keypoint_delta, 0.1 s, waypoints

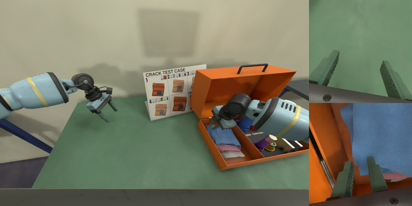R 338 504 336, -3 99 16, 16 16 -97, 24. L -234 435 358, 35 93 -10, -26 -1 -97, 70. Base. Head 0 44. Camera 550, 0 70 72, 100 0 0

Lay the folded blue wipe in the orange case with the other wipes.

R500505500 L502500499498500501497500501 B500500500 E500500
